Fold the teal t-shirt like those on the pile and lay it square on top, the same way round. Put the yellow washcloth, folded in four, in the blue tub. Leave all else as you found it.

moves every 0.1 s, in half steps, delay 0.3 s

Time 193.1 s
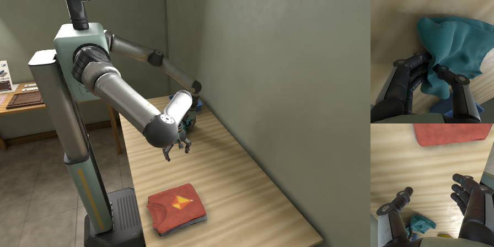C535 R488680444500600501406501466082t500449645i523549646m500549646r477549647e479593374 L500708548483598509411481542002t500508642i523492644m500488646r477493644e455594564

L471450513496500496500m500507498
L470450512496500496500t500493497i500502499
L468452513497500497500r500502500
L470452514497500497500e480468543
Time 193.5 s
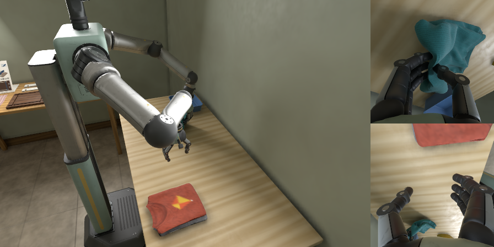C535 R488680444500600501406501466082t500449645i523549646m500549646r477549647e479593374 L495697550485599507411484542002t500508642i523492645m500488646r477493644e451587579

L468454516497500497500e479460542
L467454514497500497500e477454540
L465456516497502497500e477460537
L465456516499500496500r500502499
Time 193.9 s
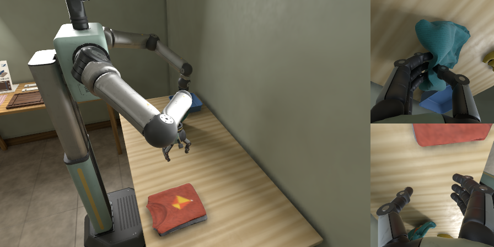C535 R488680444500600501406501466082t500449645i523549646m500549646r477549647e479593374 L489687553489599505410488543002t500508642i523493644m500488646r477493645e445580590

L468454516499500496500
L470452514496500496500e473462533
Re501502504 L471450513496500496500i500502500e475450526
L473450512497500497500t500493497e474460524
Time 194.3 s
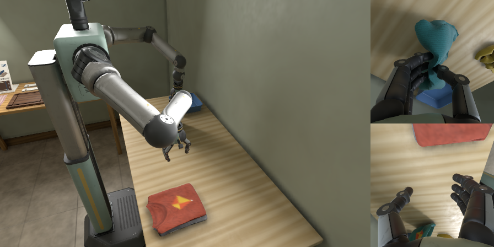C535 R488680444500600501406501466082t500449645i523549646m500549646r477549647e479593374 L482677556492600504410491543002t500508642i523493644m500488646r477494645e439572599

L474450510497500497500e472468523
L475450512499500496500e471472522
L478448512499500496500i500502499m500508497e474460516
L478452509497500497500t500492497e474458516
